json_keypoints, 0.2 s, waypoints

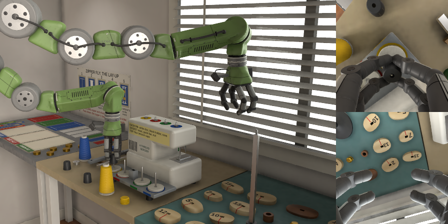R 642 -529 332, 11 0 -99, 34 94 4, 54, tips 18 -35 135, 18 35 134, -18 35 135, -18 -35 135. L 482 -59 93, 0 -1 -100, 71 70 -1, 0, tips 19 7 145, 18 -8 145, -18 -8 145, -18 9 145. Base. Camera -379 -1277 606, 67 71 -22, 73 -69 1
{"right": {"points": [629.8, -528.9, 451.5, 629.9, -563.3, 330.8, 654.9, -494.2, 333.5], "thumb": [18.5, -34.9, 134.6], "index": [18.4, 34.6, 134.2], "middle": [-18.4, 35.0, 134.6], "ring": [-18.4, -34.7, 134.8]}, "left": {"points": [482.8, -58.6, 212.7, 489.6, -52.3, 92.6, 475.4, -66.3, 92.7], "thumb": [18.8, 7.2, 144.7], "index": [18.4, -7.8, 145.0], "middle": [-18.4, -8.1, 144.5], "ring": [-18.4, 8.6, 144.9]}, "base": [0.0, 0.0, 0.000]}

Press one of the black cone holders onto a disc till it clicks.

{"right": {"points": [630.3, -529.5, 450.8, 630.5, -563.5, 330.1, 655.3, -495.1, 332.8], "thumb": [18.5, -35.0, 134.6], "index": [18.4, 35.1, 134.9], "middle": [-18.4, 35.8, 134.9], "ring": [-18.4, -34.4, 134.8]}, "left": {"points": [481.4, -57.6, 198.1, 488.2, -51.0, 78.0, 474.0, -65.1, 78.1], "thumb": [18.4, 2.1, 142.4], "index": [18.4, 2.3, 140.5], "middle": [-18.4, 2.6, 140.2], "ring": [-18.4, -1.5, 140.5]}, "base": [0.8, -0.1, 0.000]}
